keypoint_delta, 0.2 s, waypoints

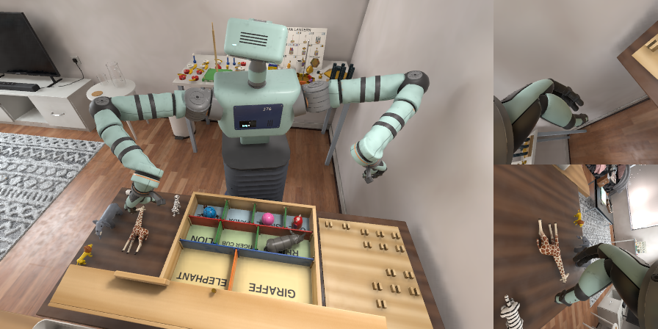R -377 693 475, 4 93 38, -91 19 -36, 66, tips 13 0 104, 20 78 105, 5 78 105. L 454 658 578, -5 97 25, -98 0 -19, 15, tips 13 -25 104, 20 -53 105, 5 -53 105. Base. Camera 818, -1 71 70, 100 1 0

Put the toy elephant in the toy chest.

R454502499502501493502493518i500500500m500500500 L500500500495500499504500501t500500500i500499500m500500500 B500500500
